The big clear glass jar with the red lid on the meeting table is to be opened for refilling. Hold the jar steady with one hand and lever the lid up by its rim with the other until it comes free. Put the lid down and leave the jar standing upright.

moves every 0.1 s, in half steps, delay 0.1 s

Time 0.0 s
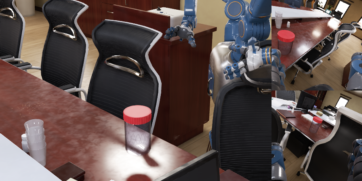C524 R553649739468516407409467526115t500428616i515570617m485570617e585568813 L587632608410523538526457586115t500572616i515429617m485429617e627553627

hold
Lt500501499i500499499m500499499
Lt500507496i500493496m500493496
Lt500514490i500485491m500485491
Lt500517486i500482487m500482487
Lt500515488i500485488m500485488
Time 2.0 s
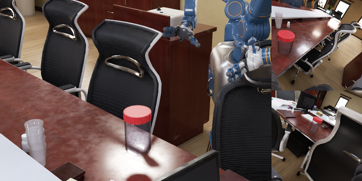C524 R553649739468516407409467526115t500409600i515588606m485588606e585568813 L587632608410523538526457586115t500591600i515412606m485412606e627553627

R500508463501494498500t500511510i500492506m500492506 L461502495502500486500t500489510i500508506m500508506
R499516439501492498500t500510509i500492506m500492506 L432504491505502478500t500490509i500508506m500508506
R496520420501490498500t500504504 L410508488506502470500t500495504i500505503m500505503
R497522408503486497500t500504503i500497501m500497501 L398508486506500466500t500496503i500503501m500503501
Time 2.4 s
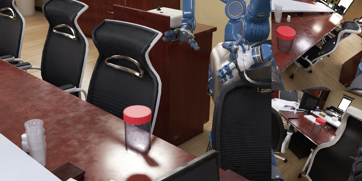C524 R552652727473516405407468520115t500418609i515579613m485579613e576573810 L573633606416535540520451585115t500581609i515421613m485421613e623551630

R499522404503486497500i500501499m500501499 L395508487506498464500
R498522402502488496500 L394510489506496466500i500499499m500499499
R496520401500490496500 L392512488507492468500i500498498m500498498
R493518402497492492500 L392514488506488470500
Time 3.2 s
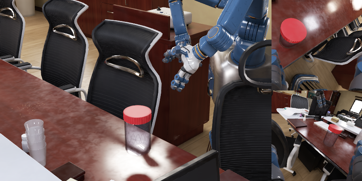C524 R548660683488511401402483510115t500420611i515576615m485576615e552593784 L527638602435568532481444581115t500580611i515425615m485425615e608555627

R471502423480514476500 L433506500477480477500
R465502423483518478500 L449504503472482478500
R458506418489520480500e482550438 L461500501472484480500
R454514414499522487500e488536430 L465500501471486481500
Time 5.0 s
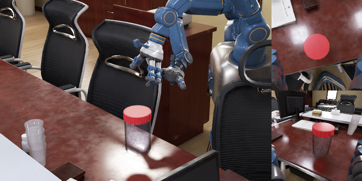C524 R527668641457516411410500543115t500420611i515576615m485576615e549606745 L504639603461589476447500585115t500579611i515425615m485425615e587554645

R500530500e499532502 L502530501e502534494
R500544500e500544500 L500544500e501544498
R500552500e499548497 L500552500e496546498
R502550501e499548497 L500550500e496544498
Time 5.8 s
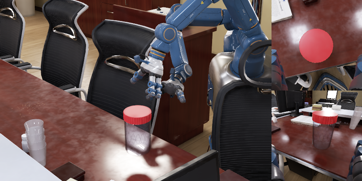C524 R527686641457516411410500543115t500420611i515576615m485576615e549625745 L505657603461589476447500585115t500579611i515425615m485425615e587571644

R500534500e500534500 L500534500e502538501
R502522501e501524503 L502520501e506532502
Re501508503
hold
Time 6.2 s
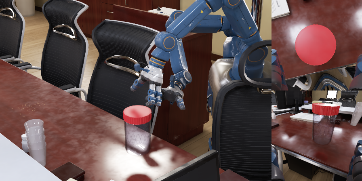C524 R527692641457516411410500544115t500420611i515576615m485576615e549630746 L505663603461589476447500585115t500579611i515425615m485425615e587577644

hold
hold
hold
L495516496
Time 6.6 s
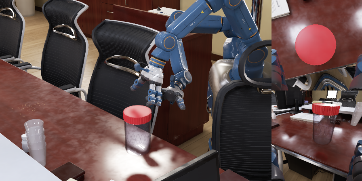C524 R527692641457516411410500544115t500420611i515576615m485576615e549630745 L504663603461589476447500585115t500579611i515425615m485425615e587577644

L490532492
L484544487501500498500
L482548486
L483546489
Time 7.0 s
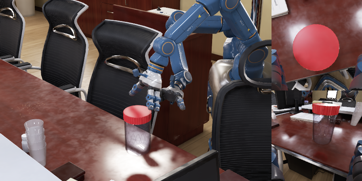C524 R527692641457516411410500544115t500420611i515576615m485576615e549630745 L502669601462589476447500585115t500579611i515425615m485425615e583581643

L486538492
L488532493
L490524494
L495512496
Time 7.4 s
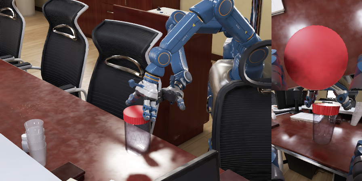C524 R527692641457516411410500544115t500420611i515576615m485576615e549630745 L498679599462589476447500585115t500579611i515425615m485425615e576587641

hold
Lm500496496
Lm500495495
L500500500m500495494
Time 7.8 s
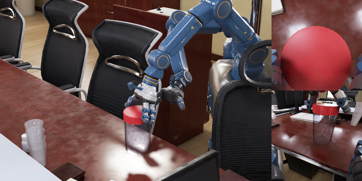C524 R527692641457516411410500544115t500420611i515576615m485576615e549630745 L498680598462589476447500585115t500579611i515425615m485425615e576588641

Lt500495503i500509502m500504502
Lm500507503
Lt500495503m500502500
Lt500496503i500504500
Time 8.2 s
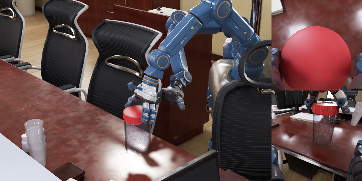C524 R527692641457516411410500544115t500420611i515576615m485576615e549630745 L498680598462589476447500585115t500575613i515433618m485427616e576588641

Lt500496502i500504499m500497498
Lt500496502i500504500m500498499
Lt500496502i500499500
Lt500495501m500498500
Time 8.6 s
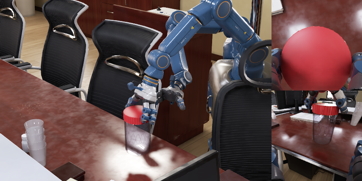C524 R527692641457516411410500544115t500420611i515576615m485576615e549630745 L498680598462589476447500585115t500571616i515435617m485425614e576588640

Lt500494500
Lt500493503i500508502m500505503
Lt500485505i500516502m500513505
Lt500476506i500523503m500520507
L502494501i500520502
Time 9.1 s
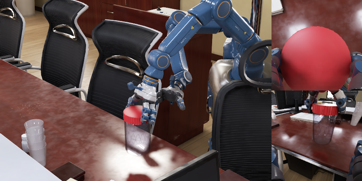C524 R527692641457516411410500544115t500420611i515576615m485576615e549630745 L498679599462589476447500585108t500564618i516438618m485430617e576587641

L501482498t500477501i499523501m500514504
L501468498t500478501i499524501
L500460500i499525501
L502462501m501512503
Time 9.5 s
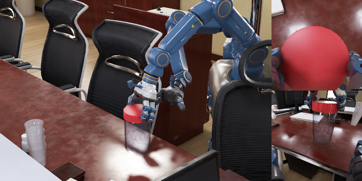C524 R527692641457516411410500544115t500420611i515576615m485576615e549630745 L498675598462589476447500585102t500561618i516437617m484435619e578585641

L502470501
L501478503
hold
L500494500
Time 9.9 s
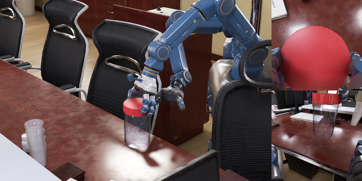C524 R527692641457516411410500544115t500420611i515576615m485576615e549630745 L498670599462589476447500585101t500561618i516438617m484436619e579584642

Li498524502m502510503
hold
hold
R493502491500504500500 L509496510499498502500
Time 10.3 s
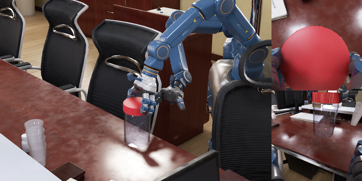C524 R527692641457516411410500544115t500420611i515576615m485576615e549630745 L498670598462589476447500585102t500561618i516438617m484435619e579584642

R483508473497508501500 L519496523500496500500
R475512457497512503500 L527498535500494500500
R465516444495516502500e513546443 L529498540500492500500
R461516438495514502500e517548444 L526496537500492500500
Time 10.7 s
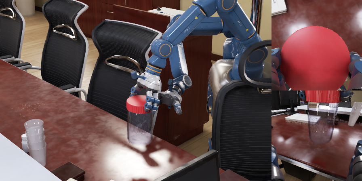C524 R521695632449513415414500551115t500420611i515576615m485576615e551636736 L503670605463589474443500582102t500561618i516438617m484435619e582579646

R459514437497510503500e520546446 L522496531500494500500i497525502m502510503
R464508442 L514498519
R469506450 L508498508
R472504454
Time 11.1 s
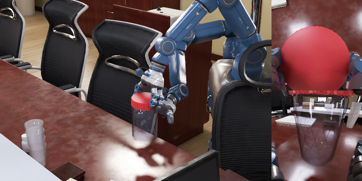C524 R513697619446511417416500555115t500420611i515576615m485576615e555645725 L506670609463589473441500581102t500561618i516438617m484435619e584577649

R473504456
R477502462
R481502468
R489502480
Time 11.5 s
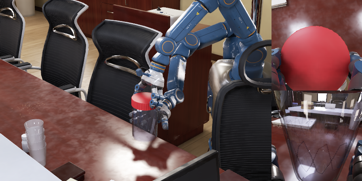C524 R507698610446511417416500555115t500420611i515576615m485576615e561652718 L506670609464589474441500581102t500561618i516438617m484435619e584577649

R496500494
Ri500504497
R500498500i500504496
Ri500505495 Lt500480502i496526502m503510503
Ri500505495
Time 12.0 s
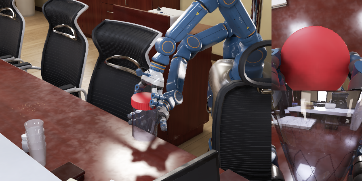C524 R506698610446511417416500555115t500420611i515577614m485576615e562653716 L506670609464589473441500581102t500561618i516438617m484435619e584577649

Ri500505494
Ri500504495
R502498501i500499499 L501496503
Ri500498501
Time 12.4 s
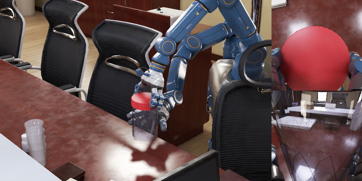C524 R506698609446511417416500555115t500420611i515580611m485577615e562653717 L506670609464589474441500581102t500561618i516438617m484435619e584577649

Rm500504497
hold
Rm500504496
Rt500503502i500498502m500491502
Rt500505503i500496503m500488503
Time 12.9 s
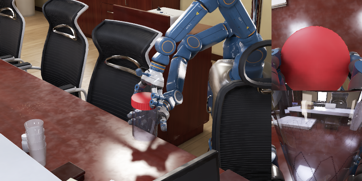C524 R507698610446511417416500555115t500421611i515578613m485577614e561653717 L506670610464589473441500581102t500561618i516438617m484435619e584577650

Rt500505503
Rt500505503i500495503m500495500
Rt500504503i500494503m500495500
Ri500494502m500494500
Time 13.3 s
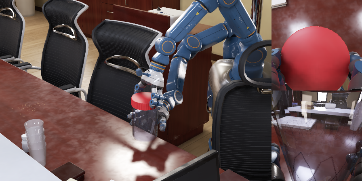C524 R506698610446511417416500555115t500426614i515573616m485565617e561653717 L506670610464589474441500581102t500561618i515438617m485435619e584577649

Rt500504502i500494502m500499501
R503498499t500505501 Lt500481502i496527501m504509503
Ri500494500m500501500
Rt500505500
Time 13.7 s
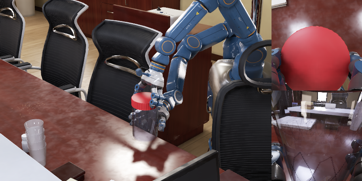C524 R507698609446511417416500555113t500431616i515567618m485565617e562653716 L506670610464589473441500581102t500561618i516438617m485434619e584577650

Rt500504500i500501500
Rt500504500
Rt500504499
Rt500504499
Rt500504499
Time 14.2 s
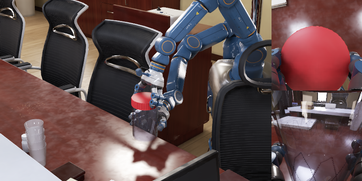C524 R507698609446511417416500555107t500437616i515569617m484566617e562653716 L506670610464589473441500581102t500561618i516438617m485434619e584577650

Rt500505500
Rt500506500
Rt500506500
Rt500501500m500498501
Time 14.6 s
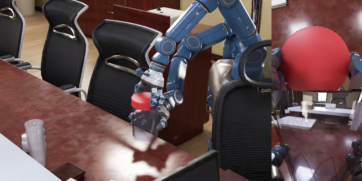C524 R507698609446511417416500555102t500443615i515569617m485566617e562653716 L506670610464589473441500581102t500561618i516438617m485435619e583577650

Rt500509501i500491503m500489503
Rt500518501i500483505m500481504
Rt500525499i500478505m500477503
R500502500i500481504 L502500501
R500514500t500526498i500482503m500477502 L502512501i495528501
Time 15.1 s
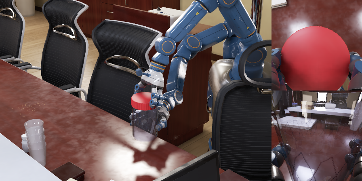C524 R507698609445511417416500555098t500443616i515564619m485564618e562653716 L506670610464589473441500581102t500561618i516438617m485435619e583577650

R502526501 L502524501
R502532501 L502530501
R502530501 L500528500
R502526501 L502524501
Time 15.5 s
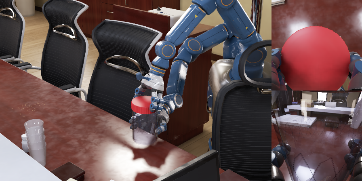C524 R506704609445511417416500555098t500443616i515564619m485563618e564659715 L506676610464589473441500581102t500561618i515438617m485435619e580579649

R502520501 L502518501
R502510501
hold
L502496501498500499500
